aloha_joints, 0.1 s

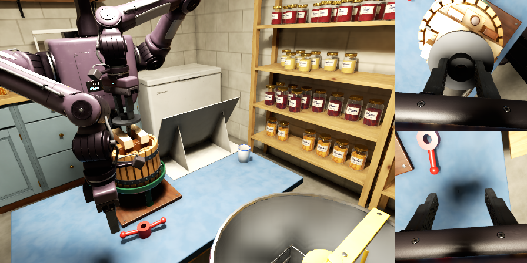R joints 109 23 -128 84 -61 21 -108, 549 -152 152, 0 0 -100, 98 -20 -1, 64. L joints 136 15 -103 121 -65 37 -48, 327 -5 333, 0 0 -100, -92 -39 0, 35. Torso joints 674. Base. Camera 1048 -224 584, -75 52 -41, 59 81 -5
[2.377, 0.267, -1.797, 2.108, -1.137, 0.654, -0.846, 0.32, 1.899, 0.393, -2.231, 1.462, -1.069, 0.358, -1.884, 0.58, 0.674, 0.000, 0.000, 0.000]

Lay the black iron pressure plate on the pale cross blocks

[2.368, 0.264, -1.801, 2.112, -1.133, 0.641, -0.842, 0.00, 1.899, 0.393, -2.231, 1.463, -1.069, 0.357, -1.884, 0.58, 0.675, 0.000, 0.000, 0.000]
